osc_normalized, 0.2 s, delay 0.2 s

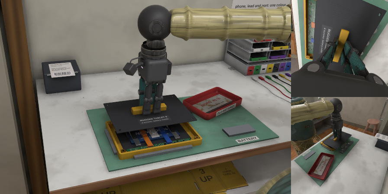R 680 3 78, 1 0 -100, 100 1 1, 19. Camera -31 285 513, 82 -31 -47, -33 -94 5

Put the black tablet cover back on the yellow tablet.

[-0.059, 0.003, -0.088, 0.000, 0.000, 0.000, 0.83]
